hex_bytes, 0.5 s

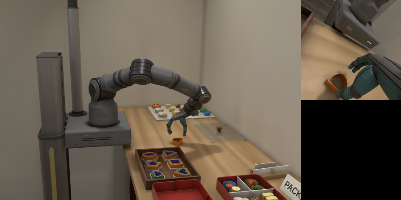R 128 492 1369, 0 100 0, -91 0 42, 55, tips 12 6 105, 18 73 106, 3 74 105. Base. Camera 547, 0 24 97, 100 -1 0

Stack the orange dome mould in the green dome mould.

7F780994680080080063C8038408007FC7DE8007FF7DE800800800800
